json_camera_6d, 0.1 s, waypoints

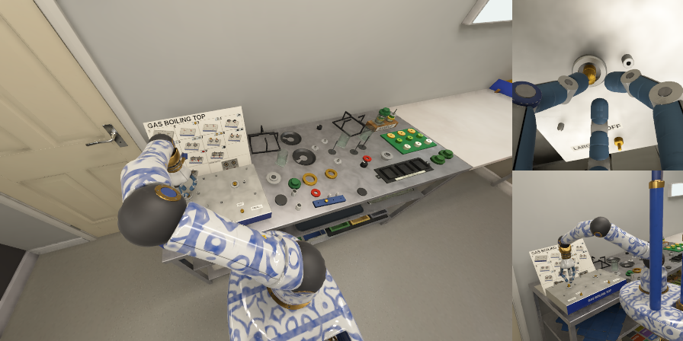R -294 83 727, 0 64 77, 85 40 -34, 20, tips 0 -18 146, 16 7 146, -15 11 146. Base. Camera 1595, 0 -64 -77
{"arm": {"position": [-0.294, 0.083, 0.727], "rotation": [0.527, -0.653, 0.545, 0.850, 0.403, -0.338], "gripper": 0.020, "thumb": [0.000, -0.018, 0.146], "index": [0.016, 0.007, 0.146], "middle": [-0.015, 0.011, 0.146]}, "base": [0.000, 0.000, 0.000]}

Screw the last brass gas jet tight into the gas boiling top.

{"arm": {"position": [-0.283, 0.079, 0.722], "rotation": [0.387, -0.708, 0.590, 0.922, 0.296, -0.250], "gripper": 0.021, "thumb": [0.000, -0.019, 0.146], "index": [0.016, 0.009, 0.146], "middle": [-0.017, 0.010, 0.146]}, "base": [0.000, 0.000, 0.000]}
